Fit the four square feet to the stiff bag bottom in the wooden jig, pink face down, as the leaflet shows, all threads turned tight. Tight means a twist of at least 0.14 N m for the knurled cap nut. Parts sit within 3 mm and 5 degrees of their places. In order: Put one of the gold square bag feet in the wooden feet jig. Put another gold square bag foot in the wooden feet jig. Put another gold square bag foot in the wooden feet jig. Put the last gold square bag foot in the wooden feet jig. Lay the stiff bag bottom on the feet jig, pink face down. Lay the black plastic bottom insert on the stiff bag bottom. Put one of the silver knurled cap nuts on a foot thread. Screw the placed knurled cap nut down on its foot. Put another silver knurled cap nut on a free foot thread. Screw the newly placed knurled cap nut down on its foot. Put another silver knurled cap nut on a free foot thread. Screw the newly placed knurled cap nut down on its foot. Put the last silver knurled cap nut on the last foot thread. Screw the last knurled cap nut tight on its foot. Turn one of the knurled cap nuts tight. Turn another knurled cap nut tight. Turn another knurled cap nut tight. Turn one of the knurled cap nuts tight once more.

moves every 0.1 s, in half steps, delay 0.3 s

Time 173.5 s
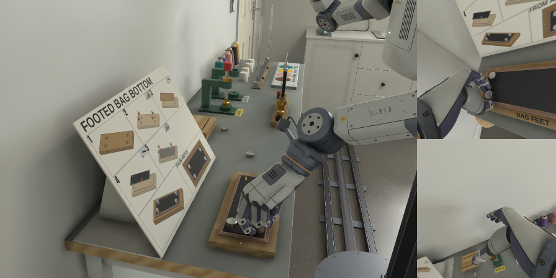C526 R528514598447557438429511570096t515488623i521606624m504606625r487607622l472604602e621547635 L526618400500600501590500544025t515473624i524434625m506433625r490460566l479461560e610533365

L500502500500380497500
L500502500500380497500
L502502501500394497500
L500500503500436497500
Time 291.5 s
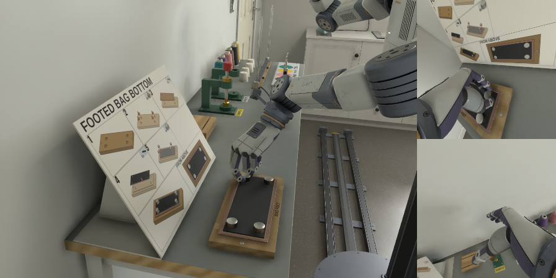C526 R528514598447557437429511570096t515488623i521606624m504606625r487607622l472604602e621547635 L523619448500600500590500544014t517468624i523440625m506438625r490460562l479461555e575541390

L500498497502586501500r500499497
L497498498502554501500l500499499
L497498498502532501500
L497498498500524500500t497488497i499505499m500507498r500499499l500499499
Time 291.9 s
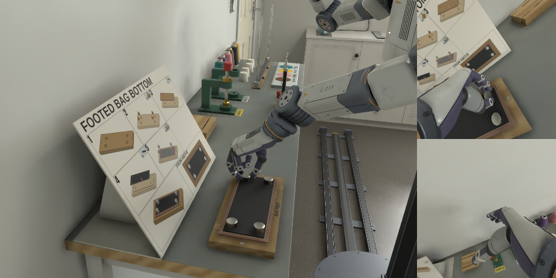C526 R528514598447557437429511570096t515488623i521606624m504606625r487607622l472604602e621547635 L524619448500600500594500466013t517468624i523441625m506438625r490459558l479460553e585532378

L497498498500520500500t497489497l500499499
L497498498501520498500m500506498
L497498498501522498500t497491497i499504498m500505498r499499499
L497498498500522500500t497493498i500502499m500504499
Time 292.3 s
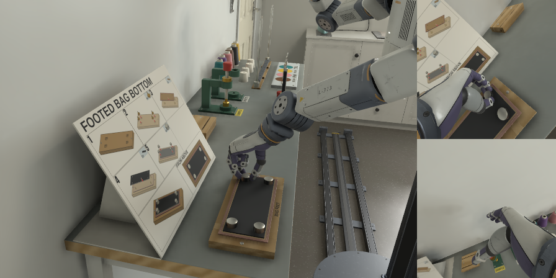C526 R528514598447557437429511570096t515488623i521606624m504606625r487607622l472604602e621547635 L524619448499600500583500444013t516468624i524441625m506438625r490458557l478459552e585526378

L498500499500522500500t496495498m500503499
L500500500501522498500i500502500
L497498498500520500500r500500501l500500501e464450538
L492500497497520500500t498496499i499501500m500504498
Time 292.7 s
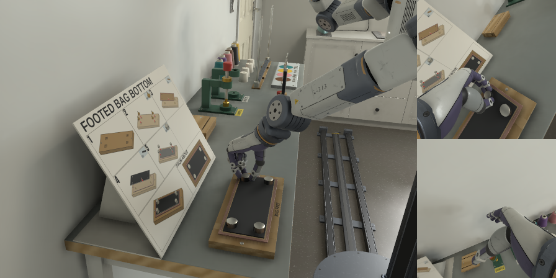C526 R527514598447557437429511570096t515488623i521606624m504606625r487607622l472604602e621547635 L524619448500600500573500431014t516468624i524441625m506438625r490457556l478458551e582521380

L496500499497522500500t499496499
L498500499500524500500t499494499i499502499r500500501
L498500496500522500500t499492498
L497500498500522500500t499491498i500503499m500504499r500500499
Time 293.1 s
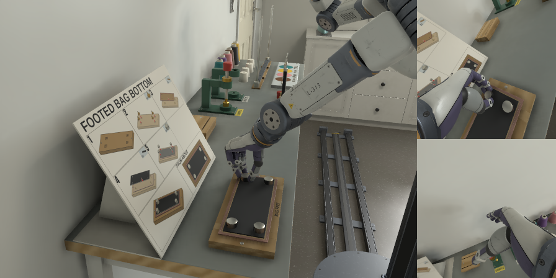C526 R527514599447557437429511570096t515488623i521606624m504606625r487607622l472604602e621547635 L524618448500600500563500423015t514469624i524440625m507438625r490457557l478458552e577513385

L497498500500522500500l501500499
L498498499501524498500i499505499
L498500499501524498500t498493498
L498500499500522500500t498494498i499504498m500503498
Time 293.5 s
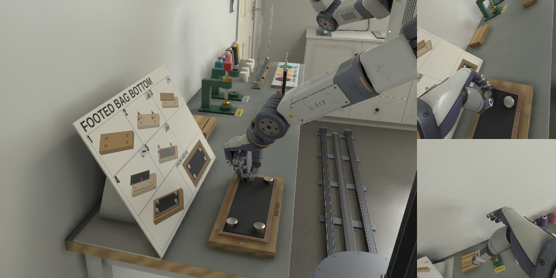C526 R528514598447557437429511570096t515488623i521606624m504606625r487607622l472604602e621547635 L523619448500600499548500412015t515469624i524440625m507438625r490457557l478458552e581522380

L498498499502522501500t498495499i499503499m500503499
L498500499500542500500t498496499m500502499r500500501l500500501
L498500499500574500500t499494499m499503499
L497500500500600500500i499504498
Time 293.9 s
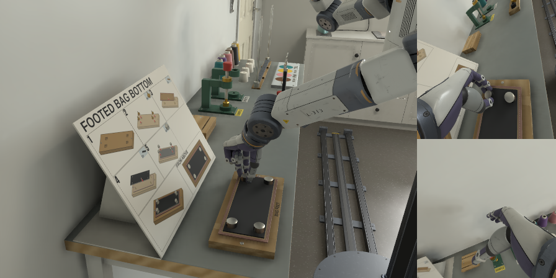C526 R528514598447557437429511570096t515488623i521606624m504606625r487607622l472604602e621547635 L523618447500600500533500406015t515469624i524440625m507438625r490458556l478458551e583527380

L497500500500612500500t499495499e438526568
L497500500498618499500t498496499i500504499m500503499
L497498500498620499500e430510595
L497498500498620499500t498495498
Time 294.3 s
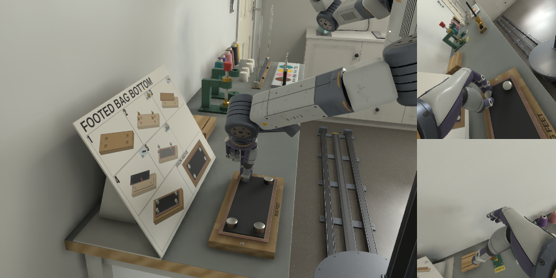C526 R528514598447557438429510570096t515488623i521606624m504606625r487607622l472604602e621547635 L523619447499600500478500402015t515469624i523439625m506438625r490458557l478458552e578534385

L497498500498620499500e448500594
L499500502498620499500t498497499m500502499
L499498502497620500500m500503499r500500501l501501501e467486571
L499498502497602500500t499495499
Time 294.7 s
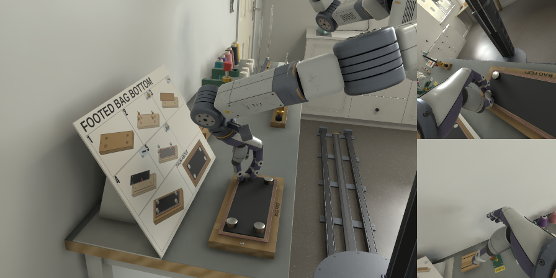C526 R528514598447557438429511570096t515488623i521606624m504606625r487607622l472604602e621547635 L523618447499600501413500452015t515469624i524439626m506438625r490458557l478458552e565536402

L499498502497560500500
Li499505498r500500499
Lt500496499l500499499
L498500499498500499500
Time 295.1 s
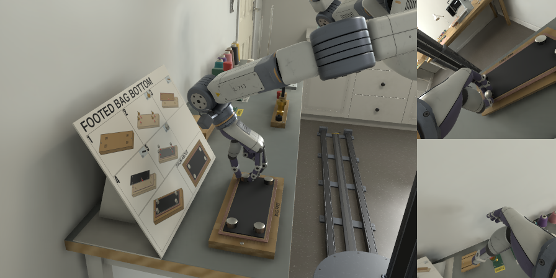C526 R528514598447557437429511570096t515488623i521606624m504606625r487607622l472604602e621547635 L523618448500600501403500526015t514469624i524439626m506438625r490458558l479459553e558535416

hold
Ll500500501
Li499504499
L498500499500498500500t500498500i499502500m500501500l501500500
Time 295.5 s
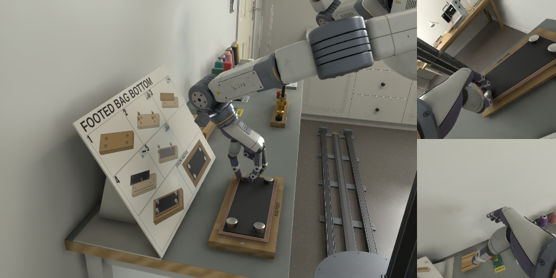C526 R528514598447557438429511570096t515488623i521606624m504606625r487607622l472604602e621547635 L523618448500600500404500528015t514469624i524439625m506438625r490458557l478459552e558534417

L500500500500490500500t500501500i500499500m500499500l500500499
L500500500500454500500t500503500i500497500m500497500
L500500500500412500500t500504500i500496500m500496500e518510461
L500500497500388500500i500497500
L500500497500380500500m500498500e538504423
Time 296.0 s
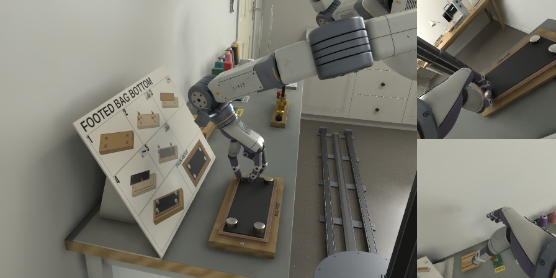C526 R528514598447557437429511570096t515488623i521606624m504606625r487607622l472604602e621547635 L523618448500600500403500526017t514469624i524438626m506437626r490458557l478459552e558535417

L502502497500380500500i500499500r500501503l500500501
L503500500502380501500t501500500r500501504l501503503e555492406
L503500500502380501500l501502505
L503498500502380501500e569480410
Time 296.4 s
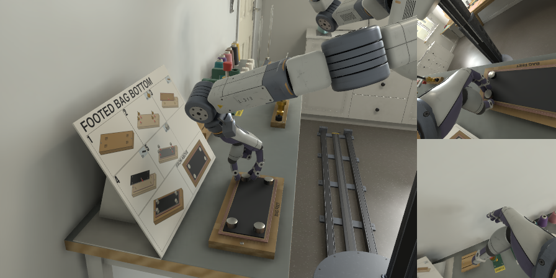C526 R527514598447557437429511570096t515488623i521606624m504606625r487607622l472604602e621547635 L523618448500600500406500466024t514473624i524434626m506433626r490458557l478459552e563537406

L503498500502386501500r500500502l501500503
L502498501502396501500r500500502l500500503
L502498501502410501500r500500502l500500502e536462462
L503500502502438501500r500500502l500500502
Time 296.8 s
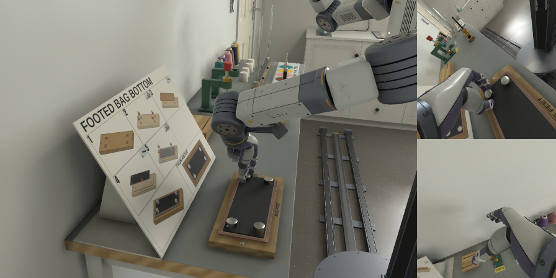C526 R527514598447557437429511570096t515488623i521606624m504606625r487607622l472604602e621547635 L523619447500600499476499403024t515473624i524434626m506433626r490459561l478461556e575535388

L500500503502462501500r500500502
L500502503500470500500
L500500500500470500500r500501501
L502500501500472500500r500501501
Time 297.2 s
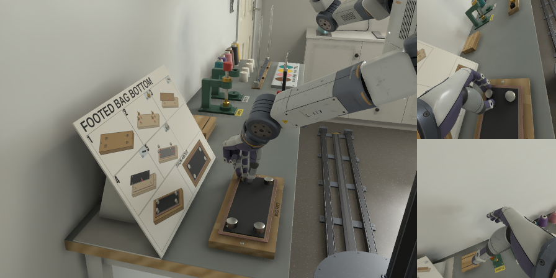C526 R528514598447557437429511570096t515488623i521606624m504606625r487607622l472604602e621547635 L523618447500600500534500406024t515473624i524434626m506433626r490459563l478461558e583528379

L500500500500472500500
L502500501500472500500
L502500501501470498500
L502500501501462498500
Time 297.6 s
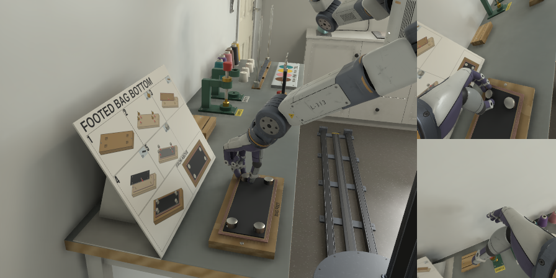C526 R528514598447557437429511570096t515488623i521606624m504606625r487607622l472604602e621547635 L523619447500600500556500417024t515473624i524434626m506433626r490459565l478461559e582522380

L501500498500454500500
L498498496499452502500
L497498498499452502500
L497500500500448500500
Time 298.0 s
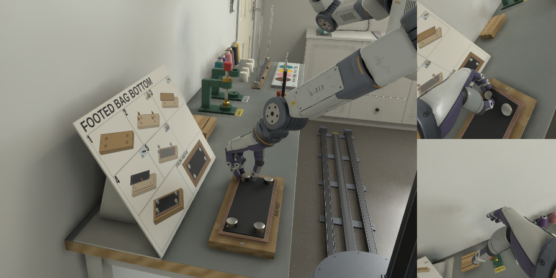C526 R527514599447557437429511570096t515488623i521606624m504606625r487607622l472604602e621547635 L524619448501600500573500431024t515473624i524434626m506433626r490460566l478461559e582521380

L498502503500428500500e494538511
L500500503500406500500
L499500502499390502500e455540546
L499500502499382502500
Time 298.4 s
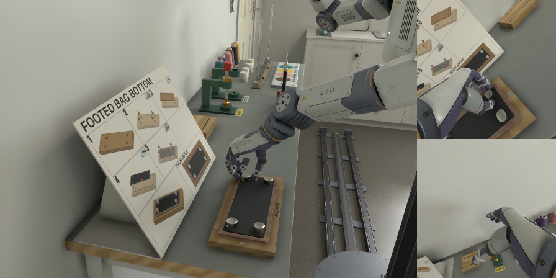C526 R528514598447557437429511570096t515488623i521606624m504606625r487607622l472604602e621547635 L523618447500600500592500461024t515473624i524434626m506433626r490460566l478461559e587531377

L498500503500380500500e437538575
L500502503498380499500
L499500502498380499500
L502502501498382499500e462542577
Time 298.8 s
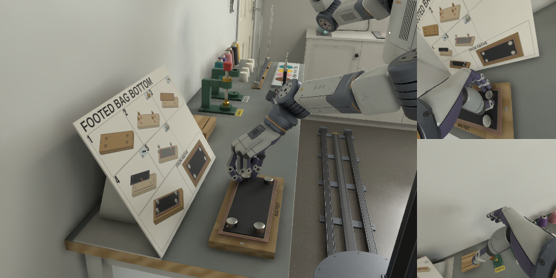C526 R528514598447557438429511570096t515488623i521606624m504606625r487607622l472604602e621547635 L523618447499600500594500534025t515473624i524434626m506433626r490460566l478461559e579540385

L502502501500420497500
L500502503500466497500
hold
hold
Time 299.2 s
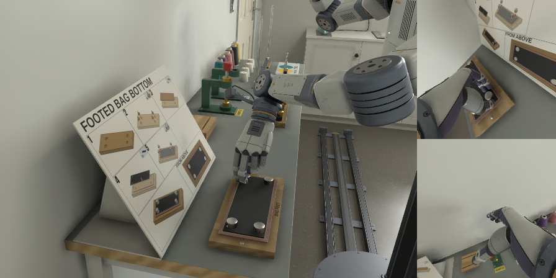C526 R528514598447557438429511570096t515488623i521606624m504606625r487607622l472604602e621547635 L523618448499600500535500594025t515473624i524434626m506433626r490460566l478461559e570549401

hold
L500500500t500495500i500505500m500506500
L500500500500504500500
L500500500500514500500t500499500i500502500m500501500
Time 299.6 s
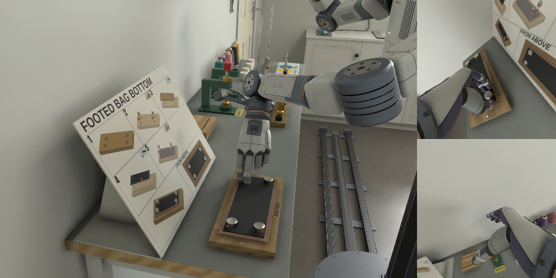C526 R528514598447557438429511570096t515488623i521606624m504606625r487607622l472604602e621547635 L523619448500600500520500598025t515473624i524434626m506433626r490460566l478461559e568550404

L501500498500526500500t501494499i499503499m500502499
L501500498500560500500t501488496i499505498m500505497r500500497l501500497
L500500500500596500500t501486496i499507498m500507497e527464440
L501500498500616500500i499505498r500500497
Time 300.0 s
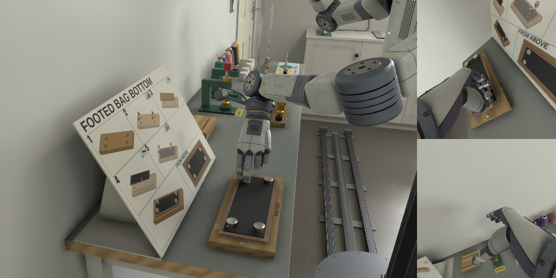C526 R527514598447557437429511570096t515488623i521606624m504606625r487607622l472604602e621547635 L523618448500600500525500597018t515470625i524438626m506437626r490460566l478461559e569550403

L501498498500618500500t499488496i499505498r500500497l501499497e551454420
L501498498502620501500m500506498
L500498497502618501500i499505499r500500497e558452431
L500498497502612501500t498487496r500500497l500500498
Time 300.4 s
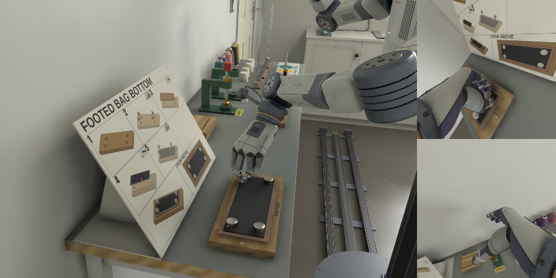C526 R527514599447557437429511570096t515488623i521606624m504606625r487607622l472604602e621547635 L523619448500600500567500574014t517468624i524440625m506438625r490460563l479461557e574544393

L500498497500606500500
L498498499502584501500r500499497l500500498
L497498498502554501500t497489497l500499498e499462494
L497498498503536500500t497490497i499504499
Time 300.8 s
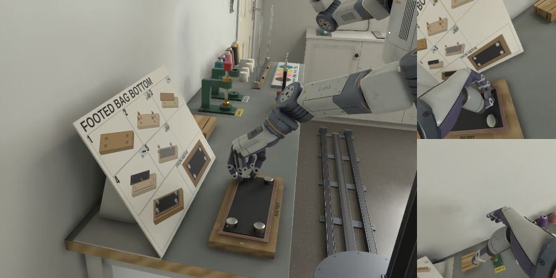C526 R528514598447557437429511570096t515488623i521606624m504606625r487607622l472604602e621547635 L524619448500600499599499489014t517468624i523440625m506438625r490460560l479460554e585535379

L497498498501530498500t497491497m500505498r499499499
L497498498500530500500t497492498l500499499
L498498499500530500500i500503499m500504499r500499499
L498498499500528500500t496493498r500498499
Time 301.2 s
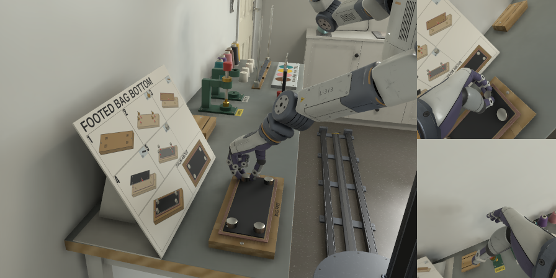C526 R528514598447557437429511570096t515488623i521606624m504606625r487607622l472604602e621547635 L524619448500600499586500449014t517468624i523440625m506438625r490459557l479460552e586528377

L497498498500528500500m500504499e470456528
L495500496500528500500t497494498i500502499m500504498e479474519
Re497504498 L494500498500528500500t497495498m500503498r500500501l500500501
L496500499500528500500
